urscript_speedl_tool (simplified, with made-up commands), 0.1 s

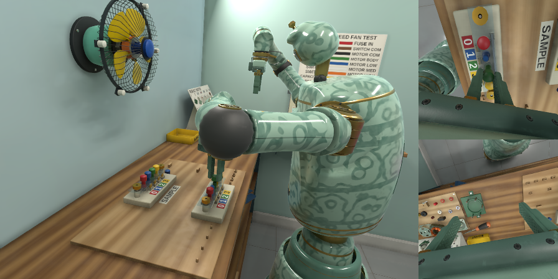R 213 104 1106, 0 100 0, -26 0 -96, 110. L 37 330 700, -1 100 0, -81 -1 59, 20. Base. Camera 426, 2 30 96, 100 -6 0

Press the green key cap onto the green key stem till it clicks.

right: speedl(in_tool([0.000, 0.000, 0.000, 0.00, 0.00, 0.00]), a=5)
right: rq_move(0)
left: speedl(in_tool([-0.004, -0.002, 0.018, 0.01, 0.00, -0.04]), a=5)
left: rq_move(255)
set_base([0.000, 0.000, 0.00])
